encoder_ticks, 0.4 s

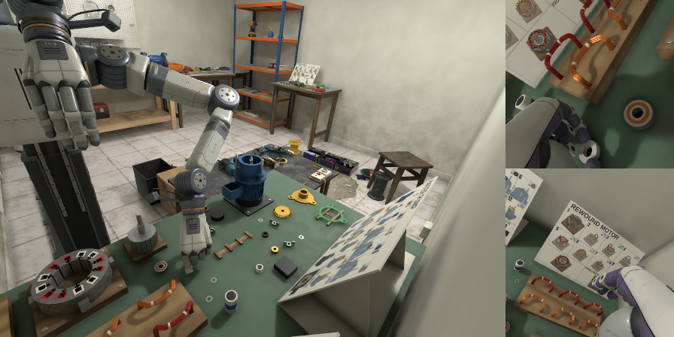R joints 141 -2 -111 104 -81 66 -79, 440 115 387, 0 0 -100, 100 0 0, 96, tips 15 -12 123, 21 106 124, 4 106 125, -13 107 122, -28 104 102. L joints 54 63 -92 107 32 -34 49, 491 259 -1, 0 0 -100, -93 38 0, 10, tips 18 -29 106, 18 -64 108, 6 -43 66, -10 -40 59, -21 -40 54. Torso joints 706. Base. Camera 920 115 537, -69 54 -48, 59 81 6
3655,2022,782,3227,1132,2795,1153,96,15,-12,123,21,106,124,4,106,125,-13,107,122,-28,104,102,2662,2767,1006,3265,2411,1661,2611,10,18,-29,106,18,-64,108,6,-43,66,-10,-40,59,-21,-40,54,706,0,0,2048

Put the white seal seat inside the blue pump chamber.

3656,2021,783,3227,1132,2796,1153,96,15,-12,123,21,106,124,4,106,125,-13,107,122,-28,104,102,2740,2862,1024,3357,2539,1613,2534,0,17,-31,105,18,-60,106,6,-44,64,-10,-43,57,-21,-40,52,706,0,0,2048
